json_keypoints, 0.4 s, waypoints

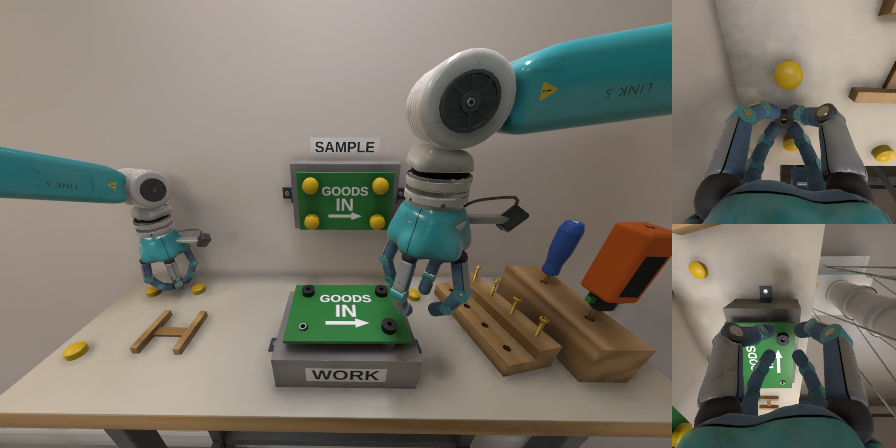R 387 -101 145, 0 -1 -100, -70 71 0, 33, tips 0 -23 123, 24 0 123, 0 23 123, -23 0 123. L 563 351 22, 1 0 -100, -71 -70 0, 16, tips 0 15 122, 14 0 122, 0 -14 122, -15 0 122. Base. Head 0 25. Camera 169 1 348, 91 0 -42, 0 -100 0
{"right": {"points": [387.7, -99.8, 265.2, 406.0, -119.7, 145.4, 368.7, -82.0, 145.1], "thumb": [0.0, -23.2, 122.7], "index": [23.7, 0.0, 122.8], "middle": [0.0, 23.3, 122.7], "ring": [-23.2, 0.0, 122.7]}, "left": {"points": [562.0, 351.6, 141.8, 550.4, 338.7, 21.7, 575.7, 363.7, 21.9], "thumb": [0.0, 14.6, 122.3], "index": [14.4, 0.0, 122.5], "middle": [0.0, -14.4, 122.3], "ring": [-14.6, 0.0, 122.0]}, "base": [0.0, 0.0, 0.000], "head": [0.000, 0.436]}

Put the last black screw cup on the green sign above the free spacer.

{"right": {"points": [380.3, -183.5, 288.4, 398.4, -203.3, 168.5, 361.2, -165.9, 168.3], "thumb": [0.0, -22.9, 122.6], "index": [23.9, 0.0, 122.8], "middle": [0.0, 23.4, 122.7], "ring": [-23.0, 0.0, 122.6]}, "left": {"points": [541.0, 314.5, 183.7, 534.7, 306.9, 63.7, 549.4, 321.4, 63.8], "thumb": [0.0, 7.9, 119.5], "index": [3.7, 0.0, 117.7], "middle": [0.0, -3.9, 117.6], "ring": [-4.2, 0.0, 117.3]}, "base": [0.1, 0.0, 0.000], "head": [-0.001, 0.436]}
